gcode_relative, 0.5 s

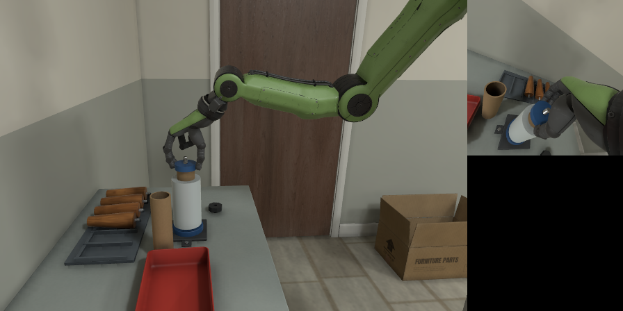R 624 -304 991, 0 0 -100, 92 -40 0, 49, tips 15 14 124, 24 78 126, 6 78 125, -10 43 57. Camera 599 451 1251, -12 -95 -30, -99 12 1

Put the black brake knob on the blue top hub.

G91 G1 X-8.3 Y-12.0 Z25.7 A0.0 B0.1 C-3.3 S61.3
M100 (thumb) 0.4 -4.6 0.1
M100 (index) 0.0 6.3 0.1
M100 (middle) 0.0 6.3 0.2
M100 (ring) 0.0 -1.0 4.9
